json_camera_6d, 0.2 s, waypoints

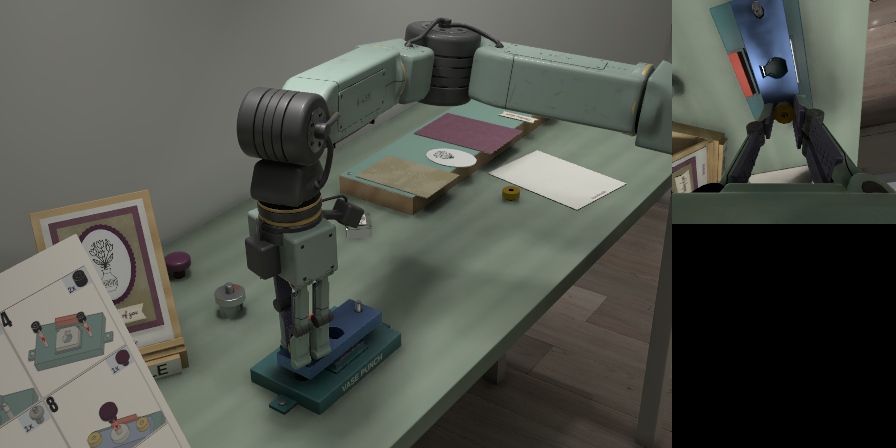R -38 122 1007, 4 87 48, 62 36 -70, 23. Base. Camera 660, -4 -87 -48
{"arm": {"position": [-0.038, 0.122, 1.007], "rotation": [0.787, -0.328, 0.522, 0.615, 0.358, -0.702], "gripper": 0.023}, "base": [0.000, 0.000, 0.000]}

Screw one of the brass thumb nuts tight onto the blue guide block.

{"arm": {"position": [-0.038, 0.122, 1.006], "rotation": [0.964, -0.164, 0.210, 0.263, 0.457, -0.850], "gripper": 0.014}, "base": [0.000, 0.000, 0.000]}
